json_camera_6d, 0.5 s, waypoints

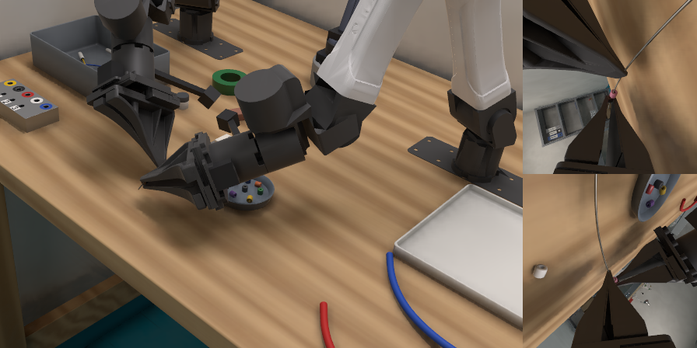R -134 -18 943, 9 94 -33, 77 -27 -58, 0. L -141 8 899, -94 34 5, 33 89 32, 7. Camera 556, 9 -83 -56
{"right": {"position": [-0.134, -0.018, 0.943], "rotation": [0.636, 0.202, 0.745, 0.767, -0.273, -0.581], "gripper": 0.000}, "left": {"position": [-0.141, 0.008, 0.899], "rotation": [-0.066, -0.312, 0.948, 0.333, 0.888, 0.316], "gripper": 0.007}}

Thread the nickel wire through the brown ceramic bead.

{"right": {"position": [-0.133, -0.018, 0.943], "rotation": [0.635, 0.203, 0.745, 0.768, -0.272, -0.580], "gripper": 0.000}, "left": {"position": [-0.137, 0.003, 0.910], "rotation": [-0.014, -0.331, 0.943, 0.313, 0.895, 0.319], "gripper": 0.003}}
